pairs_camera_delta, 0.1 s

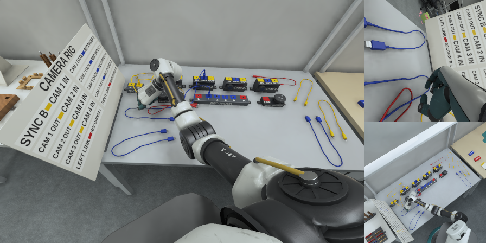R -173 -76 774, -31 29 90, -73 53 -43, 6, tips 18 31 106, 18 61 108, 6 43 74, -10 40 66, -21 39 60. Base. Head -29 50. Camera 1403, 3 -60 -80

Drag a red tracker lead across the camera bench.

position x=+0 y=+14 z=+19 rotation rx=-0.2 ry=+3.7 rz=+5.0 grip=-1 thumb thumb_x=+0 thumb_y=+1 thumb_z=+0 index index_x=+0 index_y=+1 index_z=+0 middle middle_x=+0 middle_y=+0 middle_z=-1 ring ring_x=+0 ring_y=+0 ring_z=-2 little little_x=+0 little_y=+1 little_z=+0 | base forward=+0 left=+0 turn_left=+0.0
